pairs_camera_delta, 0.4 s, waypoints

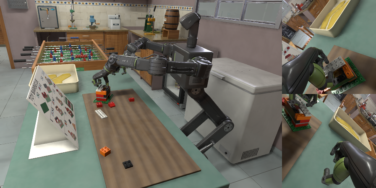R -167 -138 1470, -4 90 43, -96 8 -28, 27, tips 16 18 106, 17 76 108, 6 43 74, -10 40 66, -21 39 60. L -257 -38 1252, -4 90 42, 98 11 -14, 16, tips 18 -25 106, 18 -66 108, 6 -45 63, -11 -43 56, -22 -42 51. Base. Camera 581, 4 -91 -42

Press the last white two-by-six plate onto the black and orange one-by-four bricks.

R: position x=+0 y=+0 z=+0 thumb thumb_x=+0 thumb_y=-1 thumb_z=-1 middle middle_x=+0 middle_y=+0 middle_z=+0 ring ring_x=+0 ring_y=+0 ring_z=+0 little little_x=+0 little_y=+0 little_z=+0 | L: position x=+9 y=-4 z=-44 rotation rx=+0.2 ry=-7.7 rz=-3.7 grip=-1 thumb thumb_x=+0 thumb_y=-1 thumb_z=+0 index index_x=-1 index_y=+0 index_z=-1 middle middle_x=+0 middle_y=+1 middle_z=+8 ring ring_x=+0 ring_y=+1 ring_z=+4 little little_x=+1 little_y=+2 little_z=+5 | base forward=+0 left=+0 turn_left=+0.0
